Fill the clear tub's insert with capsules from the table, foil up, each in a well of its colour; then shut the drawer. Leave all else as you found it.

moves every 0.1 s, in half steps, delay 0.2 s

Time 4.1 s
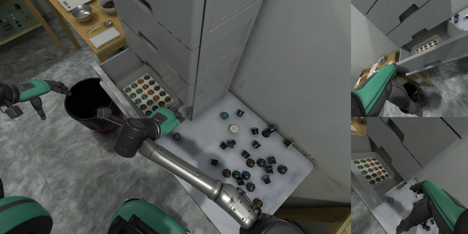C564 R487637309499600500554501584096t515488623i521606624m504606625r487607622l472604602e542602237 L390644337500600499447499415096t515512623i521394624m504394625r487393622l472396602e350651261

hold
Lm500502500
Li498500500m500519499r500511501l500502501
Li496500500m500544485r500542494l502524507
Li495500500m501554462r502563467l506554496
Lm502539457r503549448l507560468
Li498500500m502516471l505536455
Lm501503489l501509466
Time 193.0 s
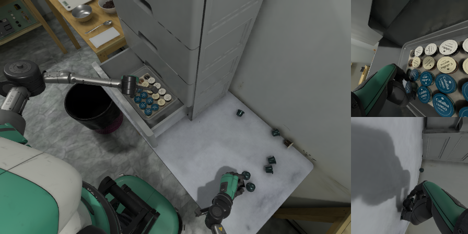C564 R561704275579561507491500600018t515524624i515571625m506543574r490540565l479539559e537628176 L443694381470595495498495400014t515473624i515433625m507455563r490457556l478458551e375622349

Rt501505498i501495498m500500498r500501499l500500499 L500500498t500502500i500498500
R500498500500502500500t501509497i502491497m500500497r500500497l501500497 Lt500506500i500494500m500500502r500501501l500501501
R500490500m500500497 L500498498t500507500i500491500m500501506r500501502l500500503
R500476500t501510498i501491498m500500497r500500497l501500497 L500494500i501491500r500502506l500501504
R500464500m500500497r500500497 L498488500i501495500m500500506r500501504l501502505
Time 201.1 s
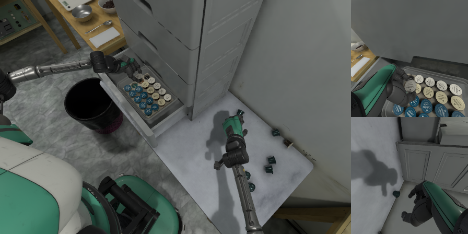C564 R567682329569561539451501587026t515518624i515575625m506544574r490540566l479539560e544636207 L453680393537592486482493402014t515473624i515433625m506455562r490457556l478458551e352620342

R601532498493522521500 L513526536514492502500e527512510
R595532497493520519500 L514518528510494501500
R587528498494518515500 L515510522508496501500
R569522497494514513500 L514512518508496503500
R551516499497510510500 L514508516506496501500
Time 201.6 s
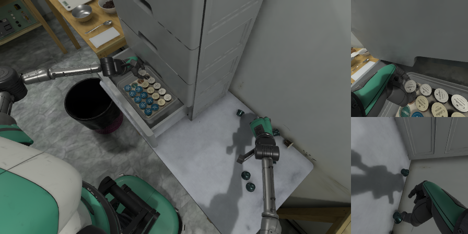C564 R593692327562575521468500595026t515518624i515575625m506544574r490540566l479539560e545633218 L456687404536593500489505401014t515473624i515433625m506455562r490457556l478458551e359623344

R528508500 L511502510504498501500
R510504499500502502500 L507496505
L506494503
R502502500
hold
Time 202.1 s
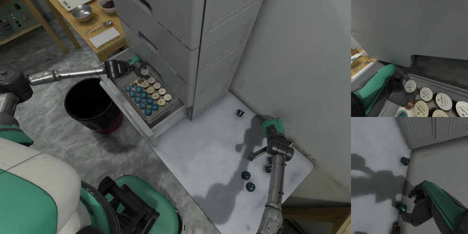C564 R602695327559579516474500597026t515518624i515575625m506544574r490540566l479539560e543633226 L457689406536593505492509401014t515473624i515433625m506455562r490457556l478458551e362626345

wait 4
R502502500
hold
hold
hold
R510516501 L506498503501508504500
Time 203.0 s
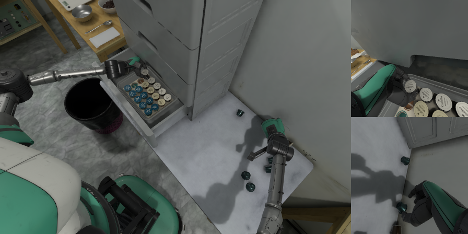C564 R603695327559579516475500597026t515518624i515575625m506544574r490540566l479539560e543633226 L457689406536593506492509401014t515473624i515433625m506455562r490457556l478458551e362626345

R520530505498502500500 L506502503505514505500
R524534505 L506504503505516505500
R522528505500502500500 L504506501506516503500
R516522502 L500508500506516503500
R508516501500502498500t500503500i500498500 L498510500506514503500
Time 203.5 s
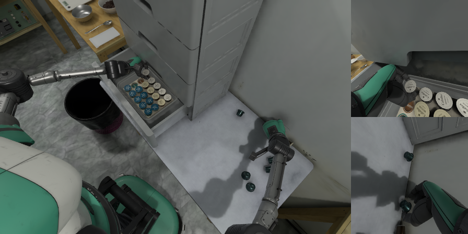C564 R607701327559580514476500597026t515518624i515575625m506544574r490540566l479539560e541635231 L458690407535593506483513402014t515473624i515433625m506455562r490457556l478458551e362626345

R504508501t500508500i500492500 L500508500504510501500
Rt500512500i500489500 L500510500t500493498i501508498
Rt500510500i500489500 L500508500t500498500i501503500
Rt500503499i500497499m500500499r500500499l500501499 L500508500t500501500i500499500
Rt501505498i501494498m500500497r500500497l500500498 Lt500501500i500499500
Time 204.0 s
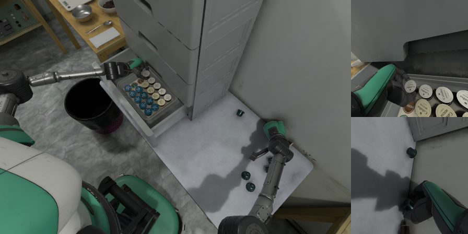C564 R608704328559579514477500597013t515527624i515567625m506544574r490540566l479539560e538637236 L458693407535593506474516405014t515473624i515433625m506455562r490457556l478458551e362627344

R500498500t502509497i502491497l501500497 Lt500501500i500498500
R500488500t501509498m500500497r500500497l501500497 Lt500502500i500498500
R500476500t501510498i501491498m500500497r500500497 Lt500505500i500494500m500500502r500501501l500501501
R500464500m500500497r500500497l501500497 L500496500t500506500i500493500m500501506r500501502l500502504
R500458498m500500497r500500497 L500494500t500505500i500493500m500502507r500502506l500501503
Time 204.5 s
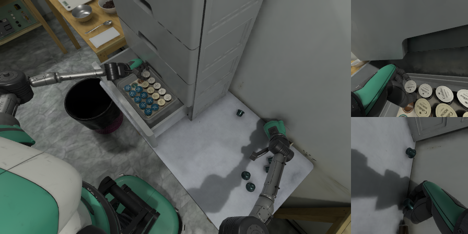C564 R608702328559579514477500597012t515528624i516566625m507544571r490540562l479539556e539637236 L458694407535593506474516405018t515476624i515431625m506455563r490457556l478458551e362627344

R500470500i501490498m500500497r500500497l500500498 L500490500i500495500m500501507r500501504l501501505
Re507488495 L500484500m500500505
Rt500509498m500500497r500501498l500501498 L500478500i500499500m500499504r500500502l501501504
L498476498i500501500l500500502
L497478481i500502500r500500502l500500502
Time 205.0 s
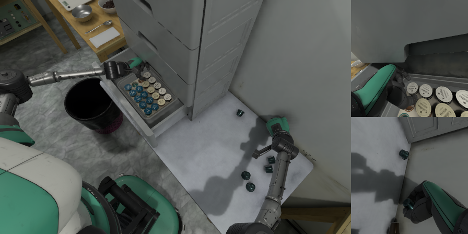C564 R608696328559579514477501597012t515528624i515566625m507544566r491540558l479539553e542633232 L458691407535593506474516405027t515482624i515422625m506457572r490459561l479461557e362627344

R498498498m500501498r499501499l500501499 L495478465502504502500r500500502e480482495
L495474449501506504500r500500502
R497496495500500498500 L498474439499508506500r500500502
R476488497499498490500r500502499l500501499 L504472426499510508500
R450478497500494482500 L513462417499512510500
